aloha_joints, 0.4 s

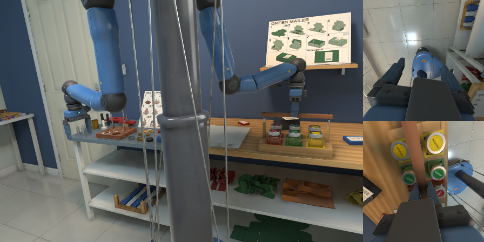R joints 104 7 99 0 -107 31, -14 -601 970, 0 0 -100, -71 71 0, 21. L joints 31 -7 111 0 -104 0, 345 375 946, 0 0 -100, 52 -86 0, 94. Torso joints 830. Base. Camera -925 283 1284, 91 -31 -26, -34 -94 -7
[0.543, -0.123, 1.933, 0.001, -1.810, -0.001, 1.00, 1.811, 0.124, 1.736, 0.003, -1.861, 0.544, 0.23, 0.830, 0.000, 0.000, 0.000]

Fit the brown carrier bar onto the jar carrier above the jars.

[0.543, -0.124, 1.933, 0.001, -1.810, -0.001, 1.00, 1.817, 0.125, 1.732, 0.002, -1.857, 0.537, 0.16, 0.830, 0.000, 0.000, 0.000]
